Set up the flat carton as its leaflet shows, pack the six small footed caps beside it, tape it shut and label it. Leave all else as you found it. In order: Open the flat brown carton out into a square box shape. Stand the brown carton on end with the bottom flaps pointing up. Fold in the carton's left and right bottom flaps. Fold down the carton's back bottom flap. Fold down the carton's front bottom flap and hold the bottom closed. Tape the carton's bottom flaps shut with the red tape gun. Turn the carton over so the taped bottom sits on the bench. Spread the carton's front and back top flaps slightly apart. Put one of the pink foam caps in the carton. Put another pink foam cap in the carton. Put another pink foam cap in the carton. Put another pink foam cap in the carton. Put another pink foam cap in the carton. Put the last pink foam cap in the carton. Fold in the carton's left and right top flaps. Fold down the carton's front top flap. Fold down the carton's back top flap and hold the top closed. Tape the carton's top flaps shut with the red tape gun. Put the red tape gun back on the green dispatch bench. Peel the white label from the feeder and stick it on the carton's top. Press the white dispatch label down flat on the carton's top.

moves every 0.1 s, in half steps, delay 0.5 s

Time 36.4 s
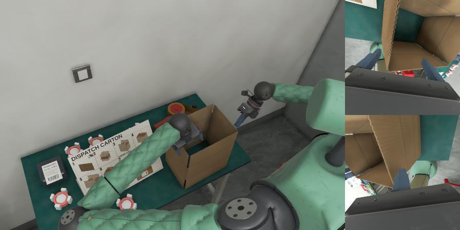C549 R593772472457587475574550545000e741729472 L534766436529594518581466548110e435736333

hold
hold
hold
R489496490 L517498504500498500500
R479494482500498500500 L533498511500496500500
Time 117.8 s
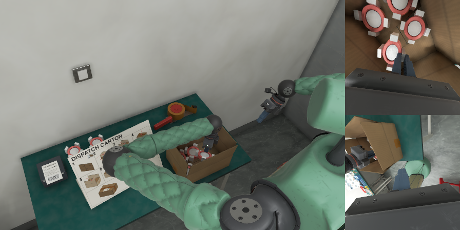C549 R625779486455587477577550540000e761680465 L561817464500600499530501595008e461733392

L500522498e511512504
L498506499500500500500
L499496496
L500490498
L500476498
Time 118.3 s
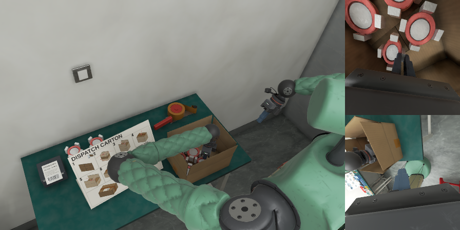C549 R625779486455587477577550540000e761680465 L561832464500600500530500595008e464741390

L500456498
L500422498e488466511
L500392498e483450516
L501372496e480440519
L501370496e482440519
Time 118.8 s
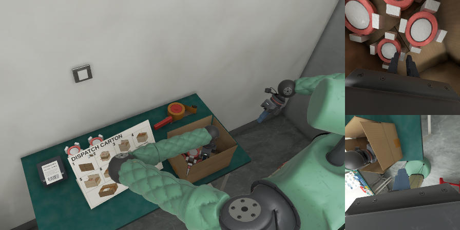C549 R625779486455587477577550540000e761680465 L561833464500600500530500595021e465742390

L500364498e484438518
L498362499e486436518
L494368493e485438514
L487370489e481436509
L478374485e477438499
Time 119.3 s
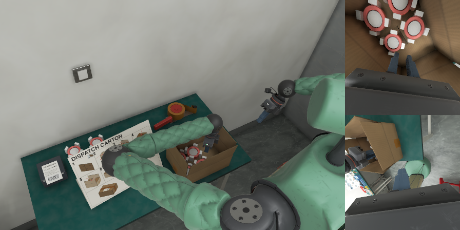C549 R625779486455586477577550540000e761680465 L561808464500600500530500595021e460732392

L471380482e473438492
L474408484e480450492
L483438488
L492470492
hold
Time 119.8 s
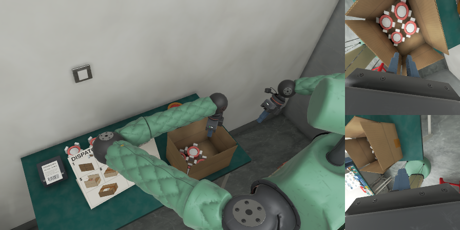C549 R625779486455586477577550540000e761680465 L559773463500600500530500595021e454714394

hold
hold
L499498496
hold
L499498494
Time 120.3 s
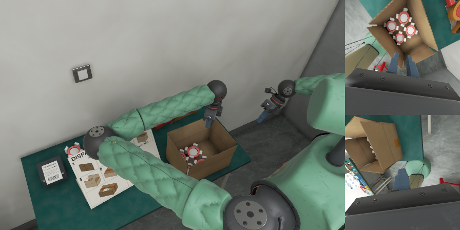C549 R625779485455587477577550540000e761680465 L555756460500600500530500595021e449703391

L496498493
hold
L499496496
hold
hold
B502499501
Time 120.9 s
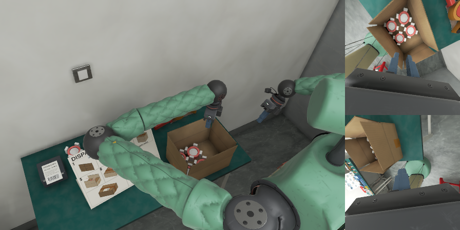C549 R625779486455587477577550540000e761680465 L554756460500600500530500595021e449703391

B508497506
B516493513
B523490519
B526489520
B524490519
B519493515
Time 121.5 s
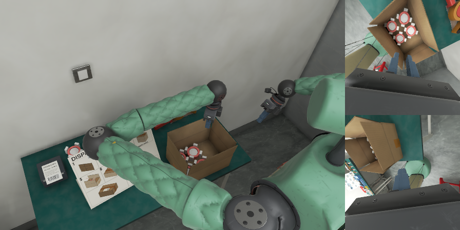C549 R625778486455586477577550540000e761680466 L554756460500600500530500595021e448703391

B510496508
hold
hold
hold
hold
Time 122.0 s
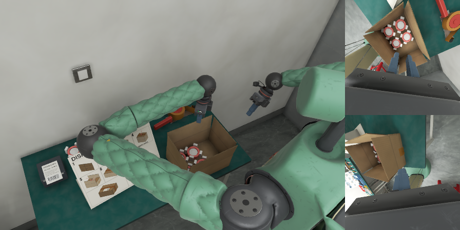C549 R612779499457586474574550545000e749681486 L543757469500600499524501597021e442703393

hold
hold
hold
hold
hold
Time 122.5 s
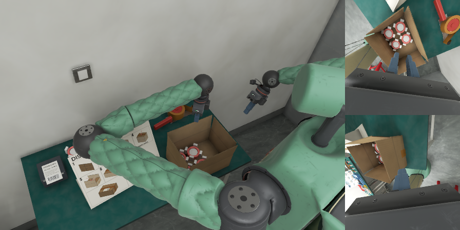C549 R611778499457587474573550546000e747679490 L542755467500600500523500597021e441702392

hold
L478494501500502500500
L449492510500504500503
L412488519500506500500
L388488522500508500500
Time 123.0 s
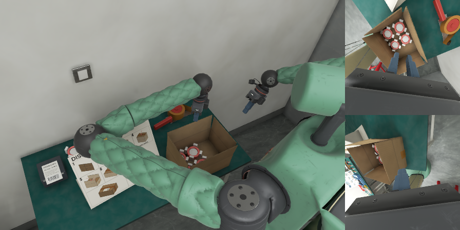C549 R610779501457586473573550546000e747680490 L541756470500600499523501597021e441703393

L372494524500508500500e469484446
L370504523502508500500e473488449
L372510524502506500500e479496456
L375516526500506502500e483498463
L375520526500506502500e490502474
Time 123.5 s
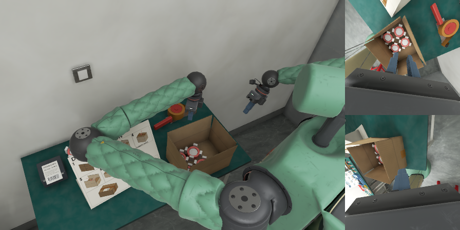C549 R610779500457586474573550546000e747680490 L532755471500600500525500597024e437701387

L373524526500504502503e493506477
L376528525500504500500e493506481
L374532524500504500500
L378538523502504501500
L382540522502506501500
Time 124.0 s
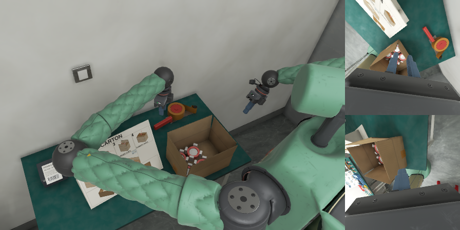C549 R610778500457587474573550546000e747680490 L498757479500600500531500595024e429698372

L384546521e507514513
L384550523500504500500
L391558524500506502500
R500498498 L400568522502506501503
L408582520502506501500
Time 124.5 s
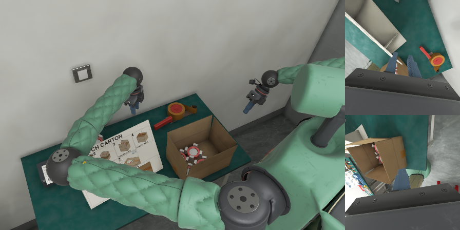C549 R610779500457587474573550546000e747680490 L465765486500600500535500594027e427699365

L415592516500506502500e529542543
L423602514500506502500e534544556
L433602514502506501500
L453602509
L470598505
